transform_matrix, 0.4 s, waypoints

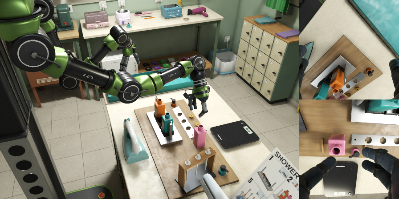R 699 -121 229, -3 8 -100, -16 98 8, 40, tips 0 -29 145, 12 28 146, -12 28 147. L 470 289 294, 0 0 -100, 77 64 0, 126, tips 0 75 145, 12 -74 147, -12 -74 147. Base. Camera 236 -979 1006, 21 78 -59, 96 -28 -3
right matrix: -0.986 -0.161 -0.034 0.699 -0.163 0.983 0.079 -0.121 0.020 0.084 -0.996 0.229; gripper: 0.040; thumb: 0.000 -0.029 0.145; index: 0.012 0.028 0.146; middle: -0.012 0.028 0.147
left matrix: -0.642 0.766 -0.002 0.470 0.766 0.642 0.000 0.289 0.001 -0.002 -1.000 0.294; gripper: 0.126; thumb: 0.000 0.075 0.145; index: 0.012 -0.074 0.147; middle: -0.012 -0.074 0.147
base: 0.000 0.000 0.000

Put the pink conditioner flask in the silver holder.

right matrix: -0.988 -0.151 -0.028 0.715 -0.153 0.986 0.074 -0.152 0.017 0.077 -0.997 0.213; gripper: 0.041; thumb: 0.000 -0.030 0.146; index: 0.012 0.029 0.146
left matrix: -0.642 0.766 -0.003 0.469 0.766 0.642 -0.001 0.289 0.002 -0.003 -1.000 0.294
